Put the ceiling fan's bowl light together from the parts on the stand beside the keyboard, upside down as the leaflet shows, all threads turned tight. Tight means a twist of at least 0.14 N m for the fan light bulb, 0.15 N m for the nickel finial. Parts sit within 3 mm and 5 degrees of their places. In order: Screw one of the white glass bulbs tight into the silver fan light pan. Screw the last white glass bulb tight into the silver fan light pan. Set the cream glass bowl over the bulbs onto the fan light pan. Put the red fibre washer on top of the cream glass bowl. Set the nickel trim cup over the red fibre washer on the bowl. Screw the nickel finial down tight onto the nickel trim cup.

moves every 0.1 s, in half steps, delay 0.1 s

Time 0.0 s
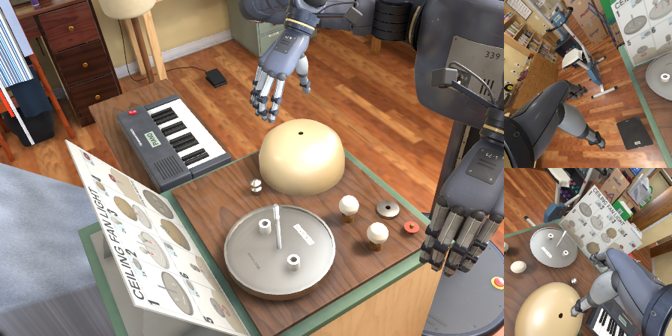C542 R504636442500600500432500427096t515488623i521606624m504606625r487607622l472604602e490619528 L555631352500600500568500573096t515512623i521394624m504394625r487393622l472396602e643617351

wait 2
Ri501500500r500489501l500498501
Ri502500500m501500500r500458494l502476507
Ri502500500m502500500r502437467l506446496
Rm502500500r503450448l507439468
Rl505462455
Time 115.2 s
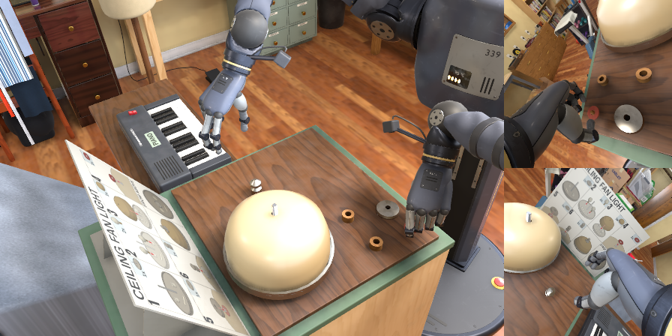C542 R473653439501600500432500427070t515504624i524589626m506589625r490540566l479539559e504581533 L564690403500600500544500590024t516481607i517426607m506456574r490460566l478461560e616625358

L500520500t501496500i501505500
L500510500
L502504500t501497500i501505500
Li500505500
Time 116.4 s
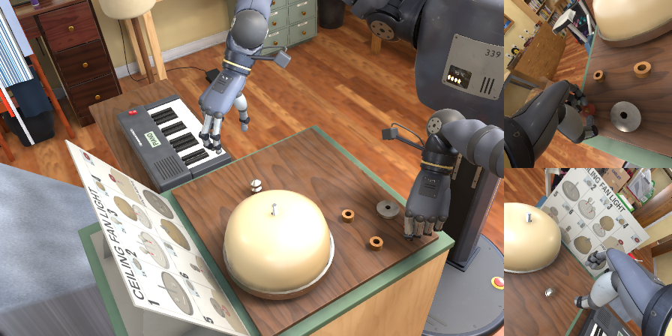C542 R473653439501600500432500427070t515504624i524589626m506589625r490540566l479539559e504581533 L564694403500600500544500590012t518473606i518435608m506456571r490460563l479461557e616628359

Li501505498m500500497r500499498
hold
hold
L500490500
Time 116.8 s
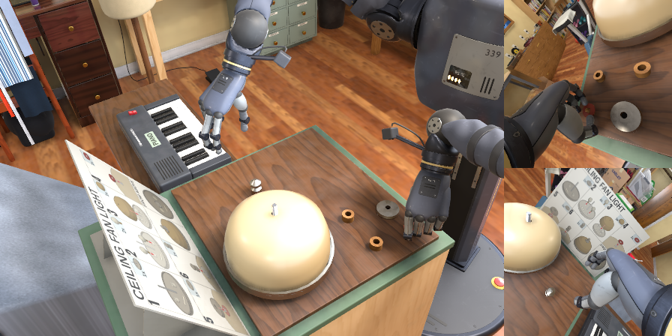C542 R473653439501600500432500427070t515504624i524589626m506589625r490540566l479539559e504581533 L564694403500600500544500590012t518473606i518435608m506456568r490459561l479460555e616628359

L498480500
L490470497500502500500
L478462496500504500500t499497498i500506498m500500498r500499498l500500499
L450452492500508500500
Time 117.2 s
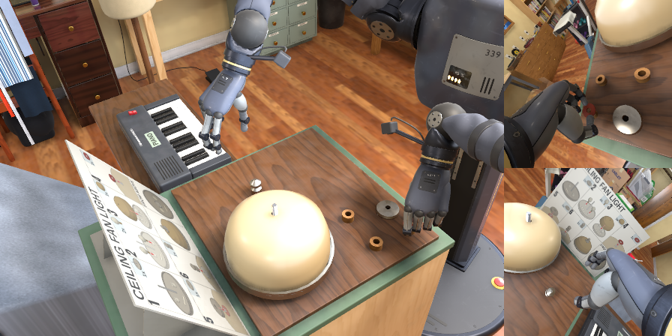C542 R473653439501600500432500427070t515504624i524589626m506589625r490540566l479539559e504581533 L562688403500600500545500589012t518473607i518435607m506456568r490459560l479460555e616625358

L425444488500514500500t500495498i501507498m500500497r500499498l500499498e481456513
L407440485500518500500i501508497m500499498r499499498l500499498
L399440484500522500500
L397444482500526500500t500494497m500499498r500499498l500499498
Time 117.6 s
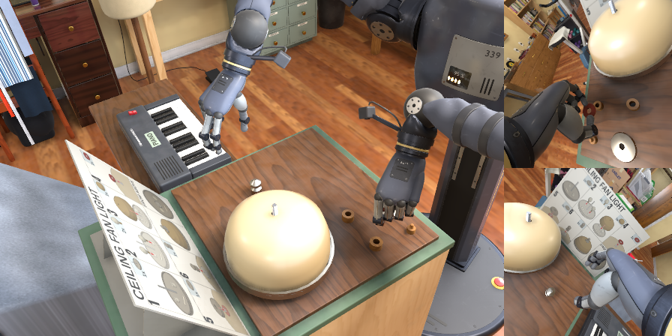C542 R473653439501600500432500427070t515504624i524589626m506589625r490540566l479539559e504582534 L543675400501600500556499583012t518473607i518436608m506456565r490458558l478459553e611616361

L395446482500528502500
L393448482500528502500e468476524
L393450482500528502500e464480527
L393452482500526502500e462486531
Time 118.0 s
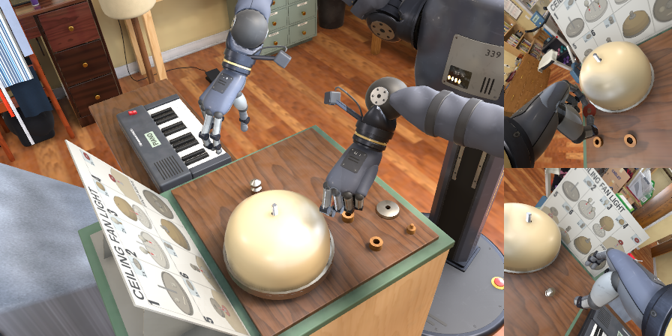C542 R473652439500600500432500427070t515504624i524589626m506589625r490540566l479539559e504581533 L520664396501600500572499569012t518473607i518436608m506455563r490457556l478458551e604612367

L397458482500524502500e459494535
L407466485500522502500e459498537
L423476488500520502500
L446488492500514502500
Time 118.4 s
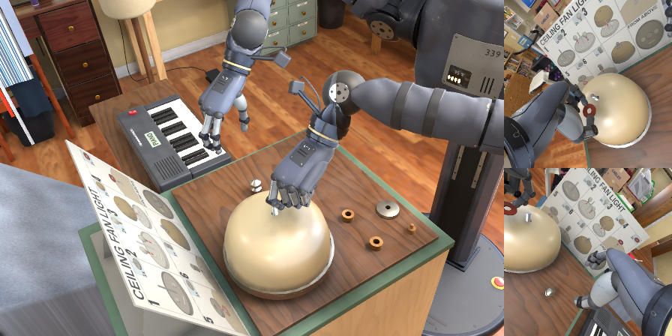C542 R473653439500600500432500427070t515504624i524589626m506589625r490540566l479539559e504581533 L500656393501600500583499556012t518473607i518436608m506455563r490457556l478458551e594611375

L466498493500508502500
L484502497
L496502498
L500502500500500502500
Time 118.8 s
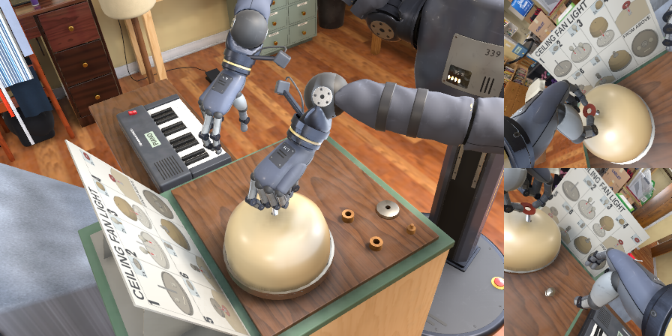C542 R473653439501600500432500427070t515504624i524589626m506589625r490540566l479539559e504581533 L495656392501600500585499553012t518473607i518436608m506455563r490457556l478458551e592612378

hold
hold
hold
L500500498504500500500
L500502498510500499500
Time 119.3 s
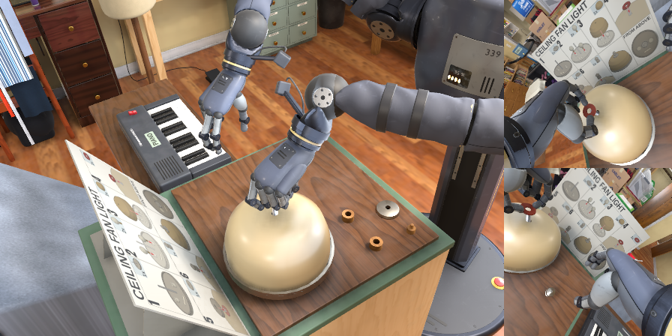C542 R473653439501600500432500427070t515504624i524589626m506589625r490540566l479539559e504581533 L495656392500600501585499553012t518473607i518436608m506455563r490457556l478458551e592612377

L498506498516500499500
L498510498518500497500
L498514498512500499500
L500514498506500500500
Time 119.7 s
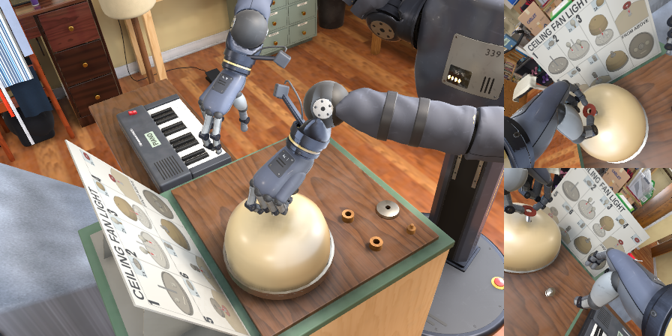C542 R473653439501600500432500427070t515504624i524589626m506589625r490540566l479539559e504581533 L494658392502599512585492553012t518473607i518436608m506455563r490457556l478458551e592615377

L502512500
L502508500
L500504500
hold
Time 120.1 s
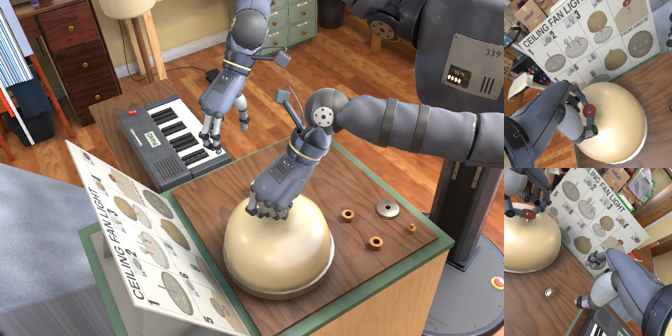C542 R473653439501600500432500427070t515504624i524589626m506589625r490540566l479539559e504581533 L494660392501599513585492553012t518473607i518436608m506455563r490457556l478458551e593616376

hold
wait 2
L500504500
L500508500
L502516500
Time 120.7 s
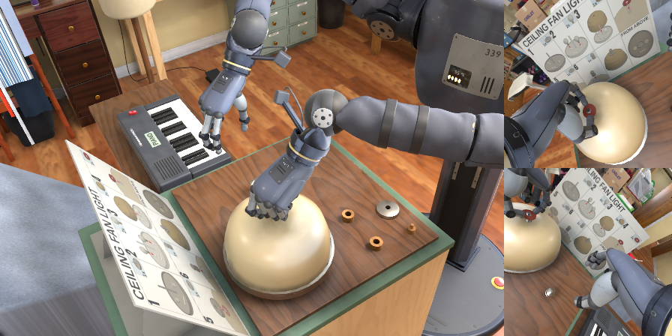C542 R473653439501600500432500427070t515504624i524589626m506589625r490540566l479539559e504581533 L494661392501599513585492553012t518473607i518436608m506455563r490457556l478458551e593617376

L502520500
L500518500
L500512500
hold
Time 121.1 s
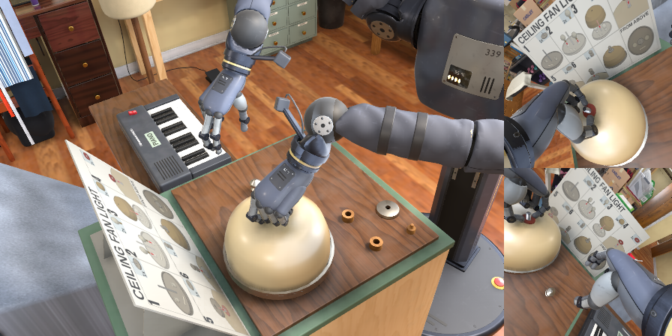C542 R473653439501600500432500427070t515504624i524589626m506589625r490540566l479539559e504581533 L494664392501599513585492553012t518473607i518436608m506455563r490457556l478458551e593619376

hold
L500500500500500498500t499495498i501505499
Lt500498499i501502500
Lt500501500i500499500
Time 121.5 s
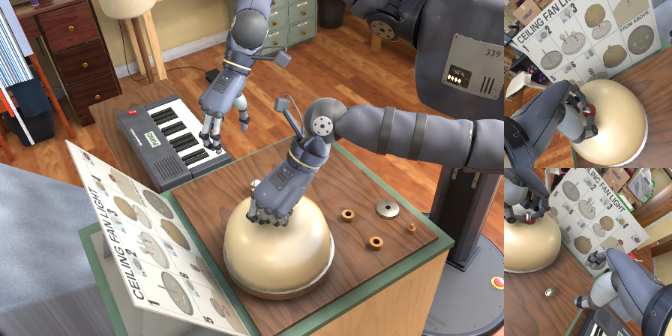C542 R473653439501600500432500427070t515504624i524589626m506589625r490540566l479539559e504581533 L494664392502599513585492553012t518473608i518436608m506455563r490457556l478458551e592619376

Lt500503500i499498500
L500498500t500504501i499496500
L502494500t499505500i499495500
L502480500t499506500i499491500m500501505r500501502l500502503
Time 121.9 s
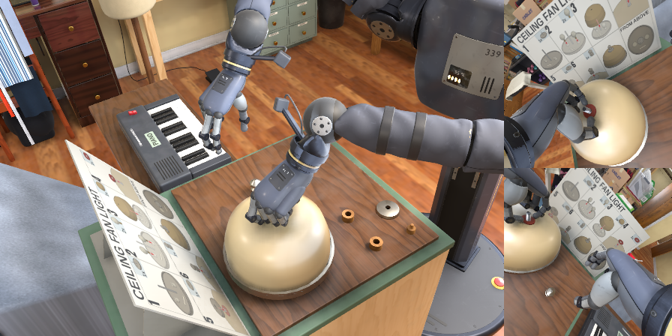C542 R473653439501600500432500427070t515504624i524589626m506589625r490540566l479539559e504581533 L494664392502599513585491553018t518477608i517432608m506455563r490457556l478458551e592619376

L500464500t499501499i499496500m500502507r500503504l500501503e504474502
L502448500t498507501i498490502m500502508r500502506l500501504
L512440505498504500500t498508505i499491506m500500506r500501503
L545454519498510500500i499491506r500500502l501502504
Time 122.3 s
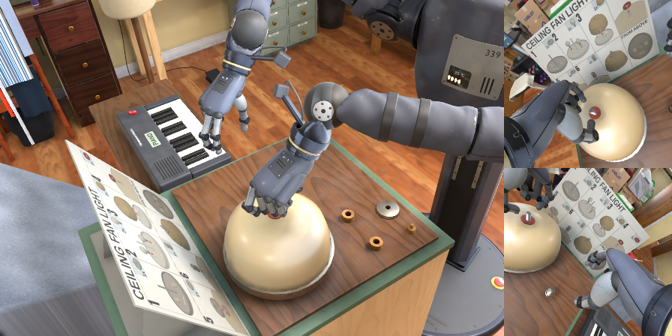C542 R473653439501600500432500427070t515504624i524589626m506589625r490540566l479539559e504582534 L495654393502599512585492552030t516485610i515421611m506457572r490460562l478459556e593613376

L580480534498516502500t499504503m500499502r500500502
L599514542498524502500t499502501i500499501l501501503
L603542544496532500500t500501501r500500502e568520445
L601560546496538500500r500500502e568526451
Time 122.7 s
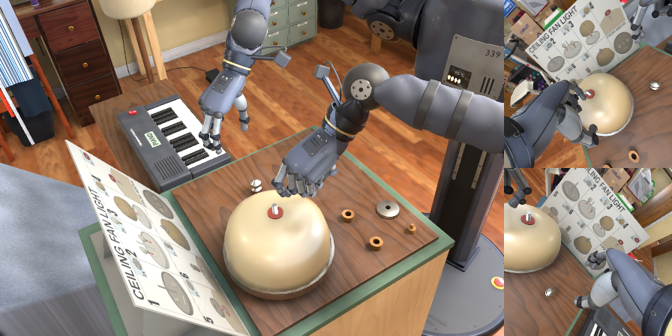C542 R473652439501600500432500427070t515504624i524589626m506589625r490540566l479539559e504581534 L515655401502600509593494537037t514489613i515417614m506456574r490460564l479461559e606613365

L599568546496542502500r500500502e570534455
L597572545494544502500e563542463
Re498502500 L595574543494546502500e561542468
L591574541496544502500e558540472
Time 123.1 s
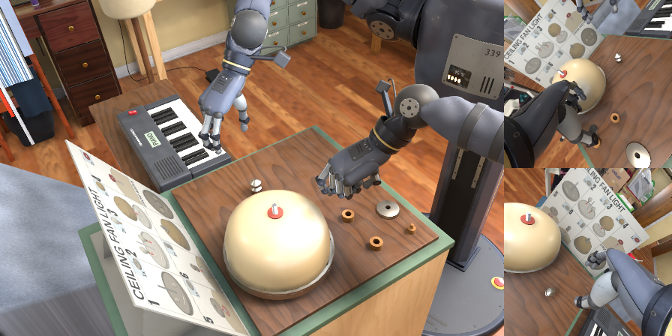C542 R473652439501600500432500427070t515504624i524589626m506589625r490540566l479539559e504581534 L536670410502600503600497505037t515489613i515417614m506456574r490460566l479461559e620621356

L585572538498540502500
L572560533498534502500
L558550526498530502500
L541536517498522502500
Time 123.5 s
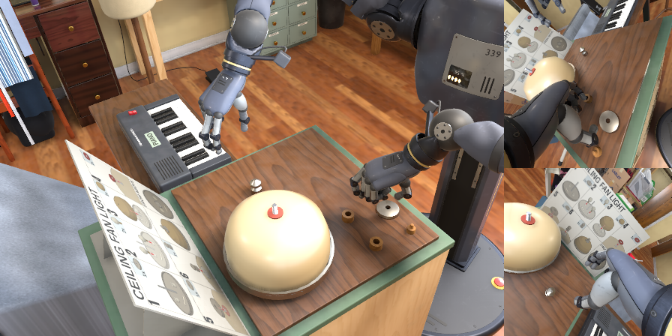C542 R473653439501600500432500427070t515504624i524589626m506589625r490540566l479539559e504582534 L552684417501600500598499479037t515489613i515417614m506456574r490460566l479461559e631629353

L525524510500514502500
L514512505
hold
hold
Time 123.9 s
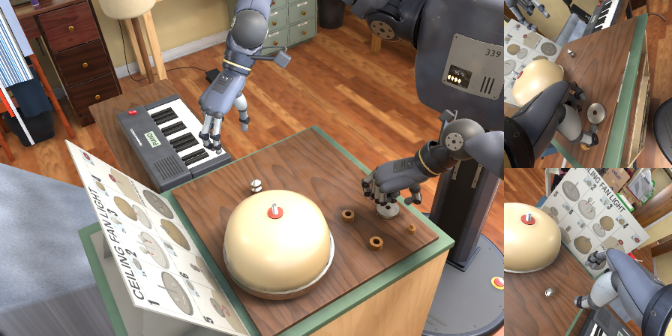C542 R473653439501600500432500427070t515504624i524589626m506589625r490540566l479539559e504582534 L555687418500600500596500473037t515489613i515417614m506456574r490460566l479461559e633632352

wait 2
L500508500
L500520500
L500534500
L500540500
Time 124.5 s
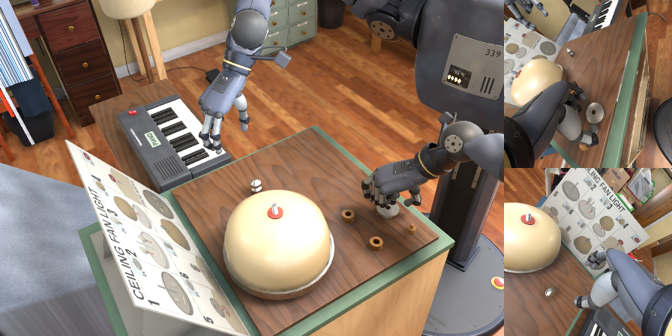C542 R473653439501600500432500427070t515504624i524589626m506589625r490540566l479539559e504582534 L555690418500600500596500473037t515489613i515417614m506456574r490460566l479461559e633634353

L500532500
L500518500t501497495i501504494e498506502
L500510500t501495494i501505494
L500510500t501494495i500505495
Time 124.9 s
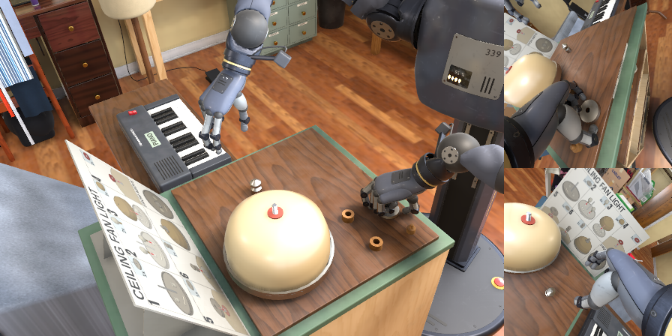C542 R473652439500600500432500427070t515504624i524589626m506589625r490540566l479539559e504582534 L555695418500600500596500473036t515489612i516418613m506456574r490460566l479461559e633637353

L500506500i500504498
L500504500t501495499i501504500
L500504500i500501500
Li500503499
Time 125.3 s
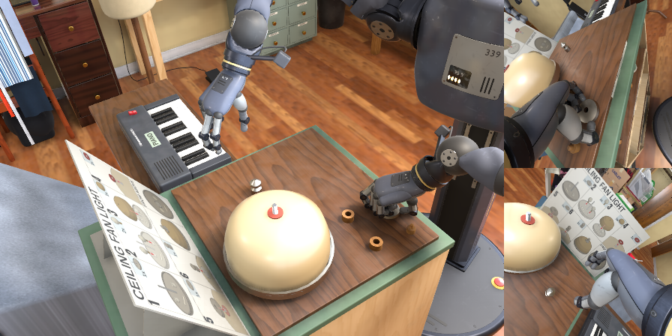C542 R473652439501600500432500427070t515504624i524589626m506589625r490540566l479539559e504582534 L555696418500600500596500473028t516483607i516424608m506456574r490460566l479461559e633637353

Lt501493499i501507498m500500497r500500497l500500498
Lt501490498i502510497l501500497
Lm500500497r500500497
Lt500489497i501511497m500500497r500500497l501499497
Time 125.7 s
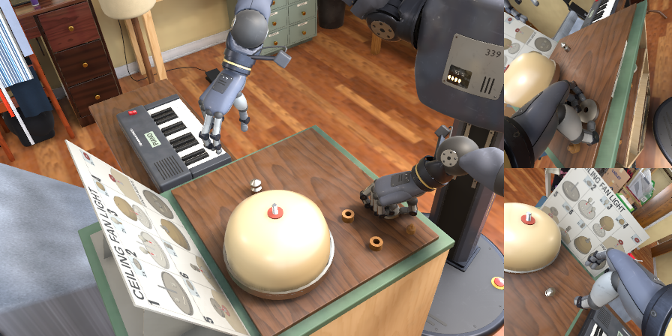C542 R473653439501600500432500427070t515504624i524589626m506589625r490540566l479539559e504582534 L555697418500600500596500473028t516483607i517424608m506456571r490460563l479461557e633637353

L500502500m500500497r500500497
L500490500m500500497r500500497l500500498
L494476498m500500497r500500497l500500498
L481454493
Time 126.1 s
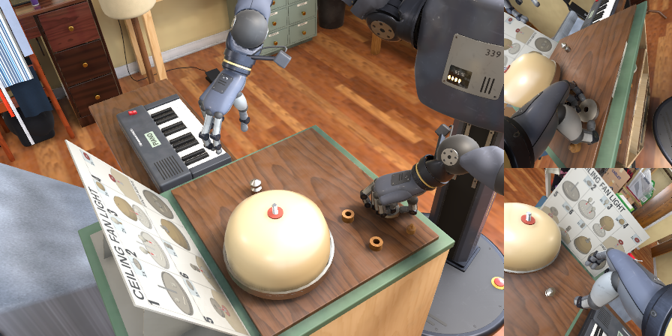C542 R473653439501600500432500427070t515504624i524589626m506589625r490540566l479539559e504582534 L555694418500600500596500473027t516482607i516423608m506456567r491460559l479460554e633636353

L463436485m500500497r499499498l500499498
L444426476
L430426471
Re500500500 L420430468m500499498r500499499l500499499e457450513
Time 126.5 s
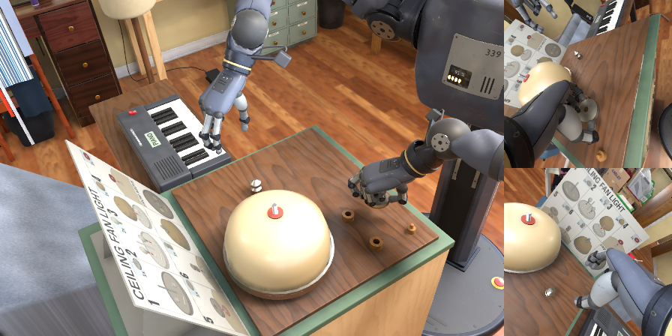C542 R473653439500600500432500427070t515504624i524589626m506589625r490540566l479539559e504582534 L543679413500600500596500473027t516482607i516423608m506456564r490459558l479459552e627626354

L416432466
L414436463
L415440462r500499499
L413444461
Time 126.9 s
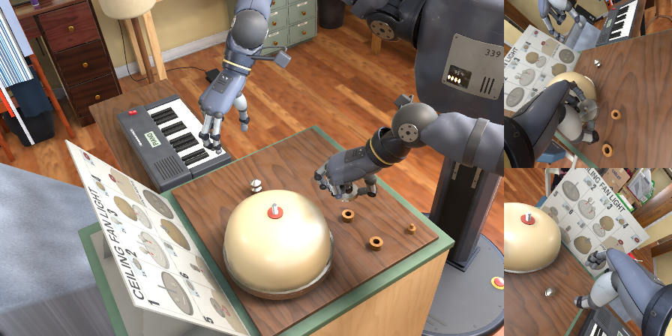C542 R473653439500600500432500427070t515504624i524589626m506589625r490540566l479539559e504582534 L527667407501600500596500473028t516482607i516423608m506455563r490458557l478458551e620620357

L409448461
L409454461
L411460461e434484545
L422476466
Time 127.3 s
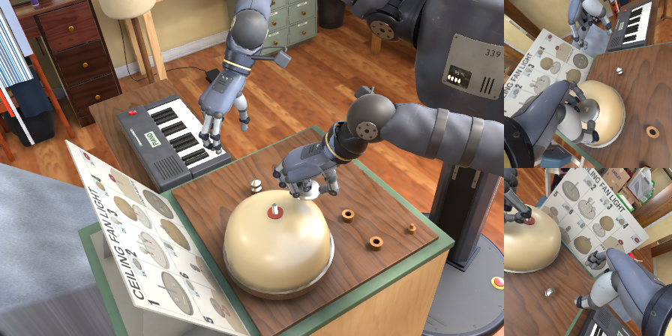C542 R473653439500600500432500427070t515504624i524589626m506589625r490540566l479539559e504582534 L505655397501600501596499473028t516482607i516423608m506455563r490458556l478458551e603616367

L436490473
L459506481
L479514488
L492512493
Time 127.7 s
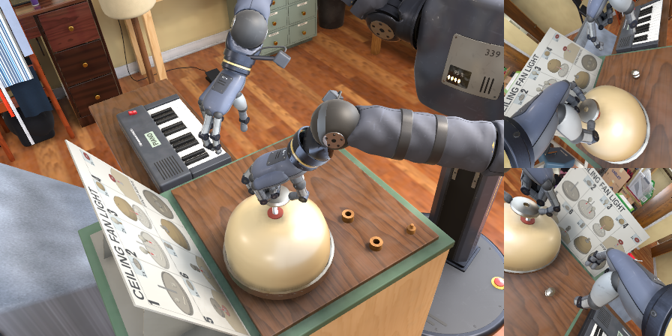C542 R473653439501600500432500427070t515504624i524589626m506589625r490540566l479539559e504582534 L495656393501600500596500473028t516482607i516423608m506455563r490458556l478458551e595617373

hold
hold
hold
hold
hold
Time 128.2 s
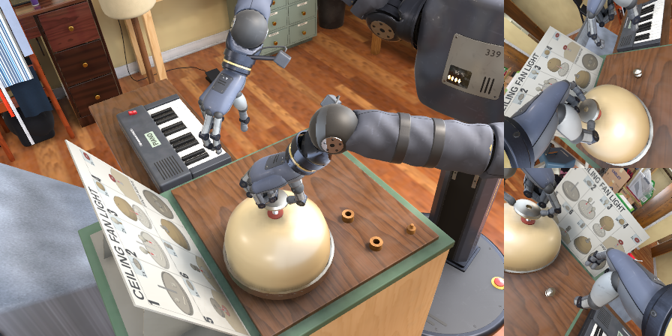C542 R473653439501600500432500427070t515504624i524589626m506589625r490540566l479539559e504582534 L495656393500600500596500473028t516482607i516423608m506455563r490458556l478458551e595618373

L500502500
L500504498
L500506498
L500508498
L500510500
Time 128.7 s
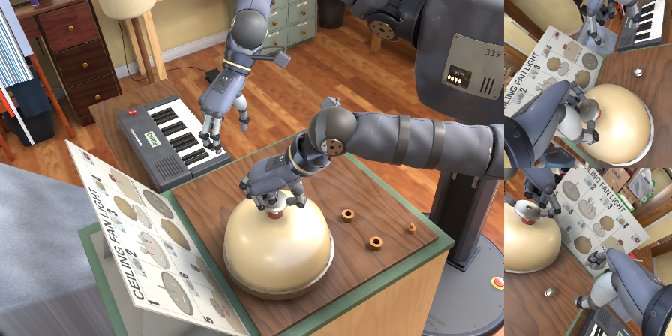C542 R473653439501600500432500427070t515504624i524589626m506589625r490540566l479539559e504582534 L494657393500600500596500473028t516482607i516423608m506455563r490458556l478458551e595618373

L500512500
L500512500
L502510500
L502506500
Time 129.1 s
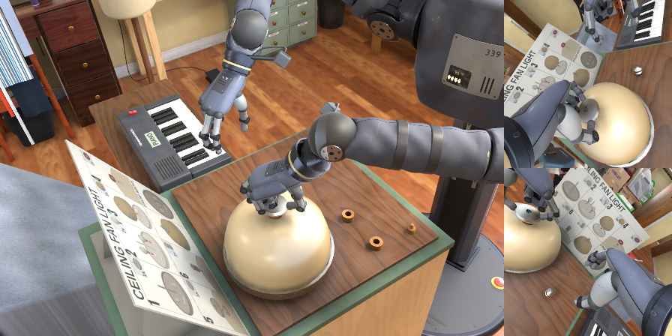C542 R473653439501600500432500427070t515504624i524589626m506589625r490540566l479539559e504582534 L494660393500600500596500473028t516482607i516423608m506455563r490458556l478458551e595620373

L500502500
hold
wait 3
L500502500
L500508500
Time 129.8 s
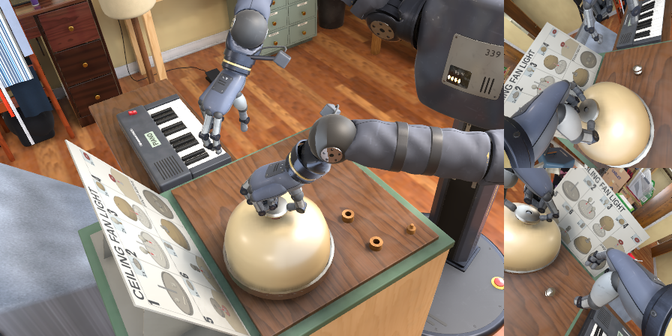C542 R473653439501600500432500427070t515504624i524589626m506589625r490540566l479539559e504582534 L494660393500600500596500473028t516482607i516423608m506455563r490458556l478458551e595620373

L502514500
L502518500
L500516500
L500510500
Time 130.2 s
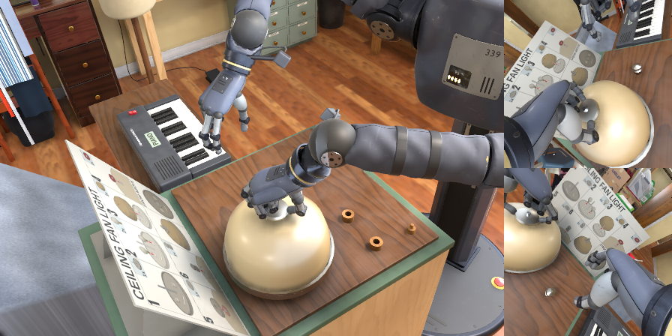C542 R473653439501600500432500427070t515504624i524589626m506589625r490540566l479539559e504582534 L494664393500600500596500473028t516482607i516423608m506455563r490458556l478458551e595622373

L500504500
hold
hold
hold
R493498508500502502500
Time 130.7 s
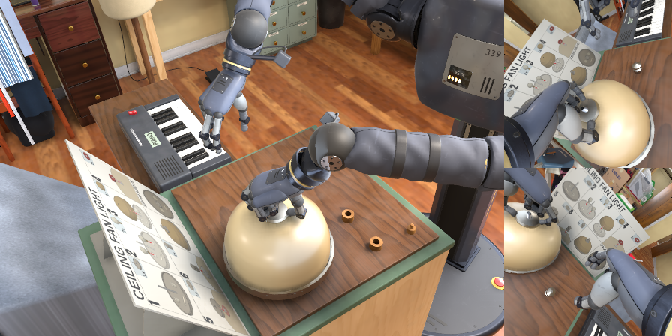C542 R473653439501600500432500427070t515504624i524589626m506589625r490540566l479539559e504582534 L494664393500600500596500473028t516482607i516423608m506455563r490458556l478458551e595622373

R484494523500504502500
R473492540500506504500
R466494554502508504500
R463496565502510504500
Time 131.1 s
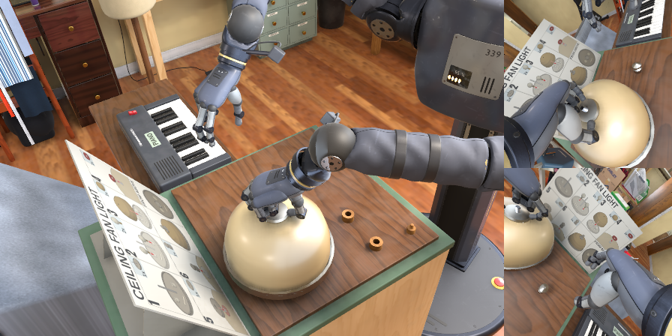C542 R469651445498600500430498429070t515504624i524589626m506589625r490540566l479539559e505584538 L494664393500600500596500473028t516482607i516423608m506455563r490458556l478458551e595622373

R460502573500510502500
R464510576500508500500
R472522574500506500500e507580565 Lt498491497r500499499
R483532563500504498500e506594559
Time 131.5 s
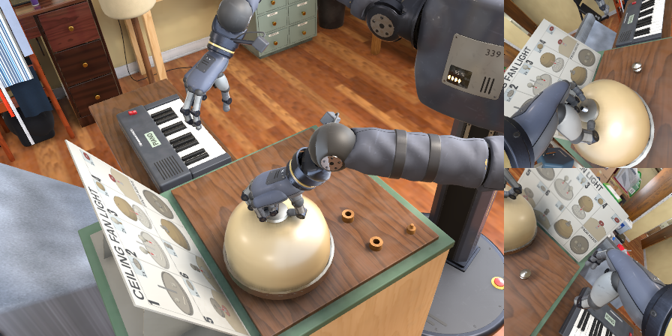C542 R461652461497600499425497434070t515504624i524589626m506589625r490540566l479539559e507594552 L494664393500600500596500473028t516482607i516423608m506455563r490458556l478458551e595622373

R493542546500498494500e501604542
R504550526501494492500e498608526
R514554505500488494500e493590508
R524552480500482494500e489586491
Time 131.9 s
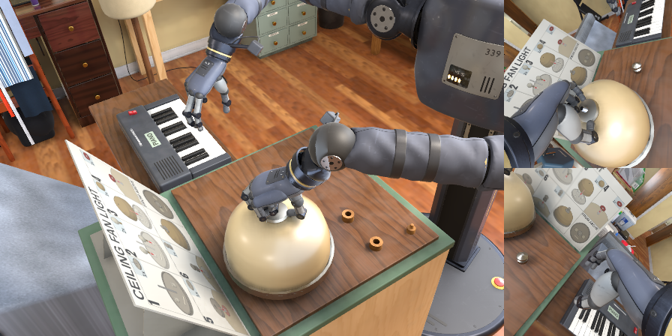C542 R461663469502600498428500431070t515504624i524589626m506589625r490540566l479539559e507621562 L494664393500600500596500473028t515482607i516423608m506455563r490457556l478458551e595622373

R533546460500478494500e484598475
R540538443500474496500e479606454
R543528431500470498500e478592444
R546516425500470502500 Lt501490497
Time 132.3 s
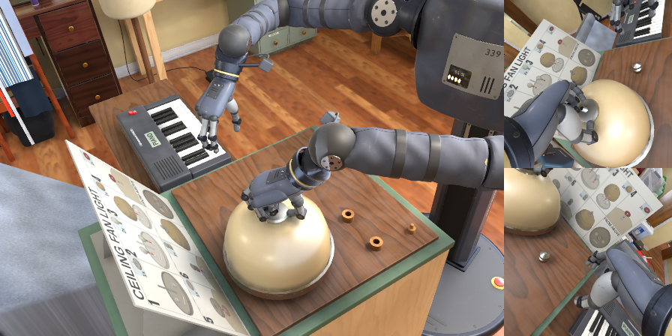C542 R469672458505600499442502418070t515504624i524589626m506589625r490540566l479539559e503642553 L494664393500600500596500473028t515482607i516423608m506455563r490457556l478458551e595622373

R546508427500472504500
R543502433500472504500
R536496443500476504500
R530494454500482504500
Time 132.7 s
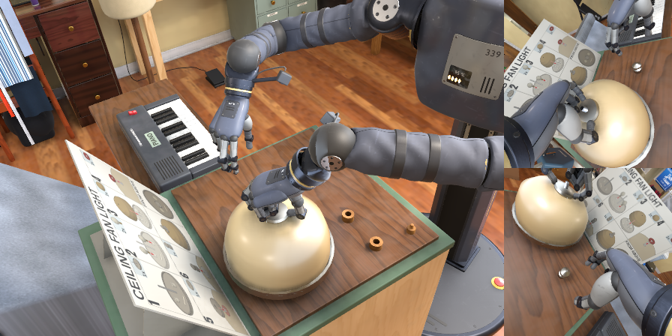C542 R478672444502600500460501408070t515504624i524589626m506589625r490540566l479539559e499652539 L494664393500600500596500473028t515482607i516423608m506455563r490457556l478458551e595622373

R522494468500486504500
R513496481500492504500
R505498492
hold
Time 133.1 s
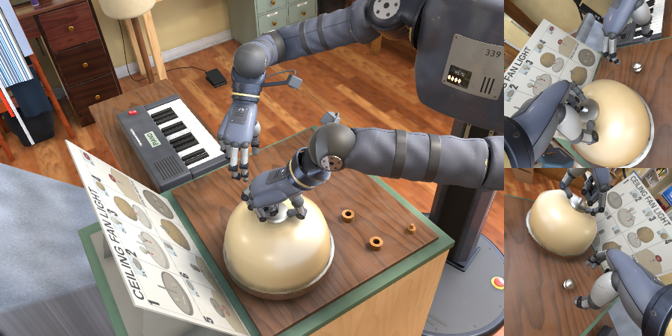C542 R481672439499600500466500406070t515504624i524589626m506589625r490540566l479539559e498654534 L494664393500600500596500473028t515482607i516423608m506455563r490457556l478458551e595622373

hold
R504514500t500505500i500497500m500496500 Lt500493498i502509497
R510528501t500513500i500490500m500488500 L500498500t500498499i501503499
R512532501500498498500i500489500m500488500 Lt500501500i500499500
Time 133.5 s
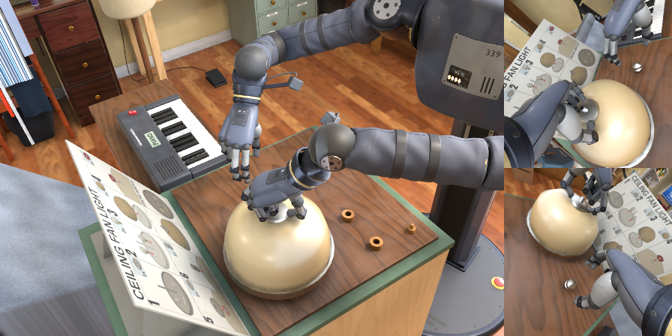C542 R482675439500600500466500406061t515509624i524585626m506584625r490540566l479539559e498655536 L494664393500600500596500473028t515482607i517423608m506455563r490457556l478458551e595622373

R510526501t500511500i500489500m500488500 L500494500t500502501i499497501
R506514500t500503500i500495500m500495500 L502492500t499504503i498496503
R504504500t500502500i500495500m500497500 L502490500t499505505i499495505m500500501r500500501
Rt500498500i500498500 L500482500t499505505i499496505m500501505r500501502l500502504
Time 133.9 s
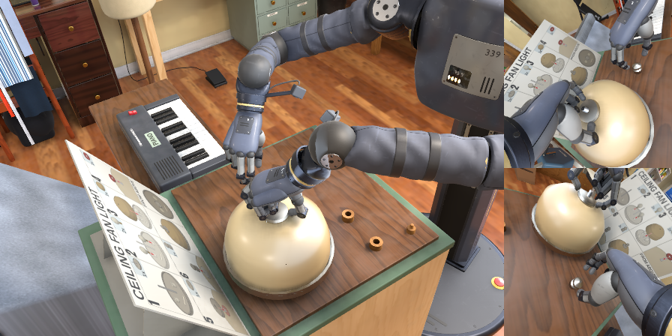C542 R483678439501600500467500406041t515518624i524576626m506574625r490540566l479539559e499656537 L495663393500600500596500473033t515485609i515420610m506455563r490457556l478458551e595622373

Rt500504499i500496499m500497499r500500499 L500468500t501499498i501502498m500501511r500503510l501503508e496474504
Rt500502500i500499500m500499500r500499500 L506454498t501496498i501505498l501502507
Rt500504500i500497500m500499500r500500499 L521448494500496500500t501498496i501503496m500500506
Rt499500500i500501500m500501500r500500501 L552460482500486500500t500497499i500503500
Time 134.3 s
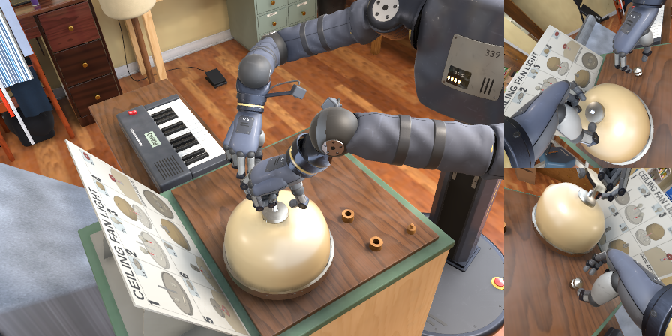C542 R483678439501600500467500406036t516521624i524572626m506572625r490540566l479539559e499656537 L496654392500600500597500474031t516485609i516421610m506456574r490460565l479461559e597616372

Rm500501500 L584476470500474500500t500501500i500499500l500500501
Ri500501500 L601490465500462500500t500501499i500499499
L605496466500454500500
L603502468500450498500e591470461
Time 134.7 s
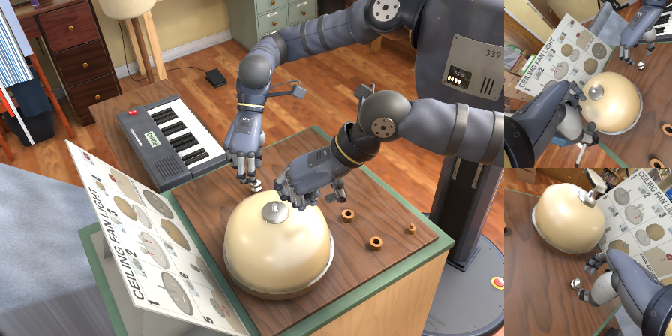C542 R483678439501600500467500406037t515520624i524573625m506573625r490540567l479539559e499656537 L513651386499600500600501495032t515485608i516421609m506456574r490460566l479461560e611612362

Rr500500499 L597504469500448498500e582470472
L584506472500450498500
L570506477500454498500
L550506482500466498500
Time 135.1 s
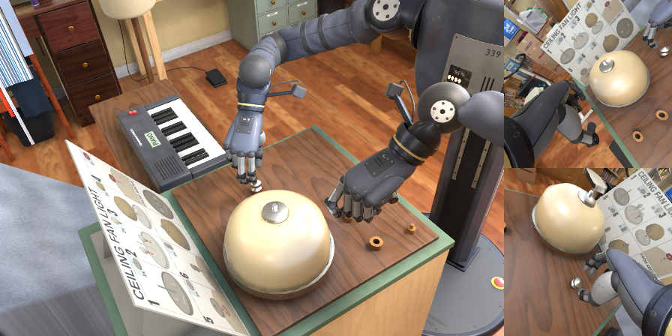C542 R483678439501600500467500406037t515520624i524573625m506573625r490540566l479539559e499656537 L533652380500600500595500532032t516486608i516421609m506456574r490460566l479461560e629607355

L531502488500478498500
L514502495
L504502498500496500500
hold
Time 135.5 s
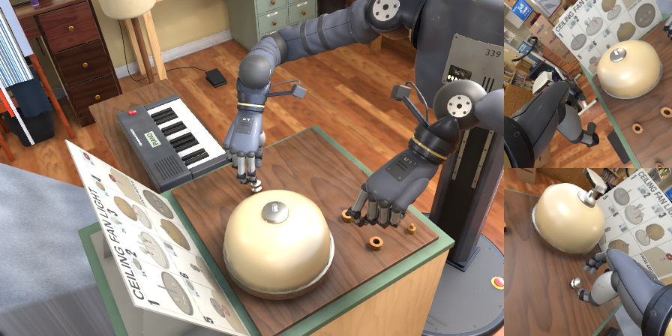C542 R483678439501600500467500406037t515520624i524573625m506573625r490540566l479539559e499656537 L539653378500600500589500546032t516486608i516421609m506456574r490460566l479461560e635606354

hold
hold
R500508500
R500520500
R500536500
